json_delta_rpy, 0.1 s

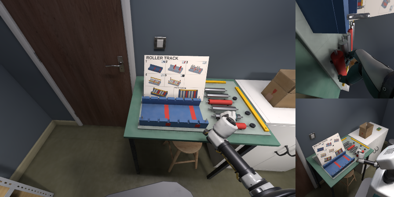R 365 -575 42, -16 -73 -67, 96 -26 5, 46, tips 15 16 124, 24 77 125, 6 78 125, -10 40 66, -21 39 60. Base. Camera 70 -22 654, 69 -14 -71, -20 -98 0

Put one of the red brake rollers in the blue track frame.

{"arm": {"position": {"x": -0.9, "y": 0.3, "z": -1.1}}}
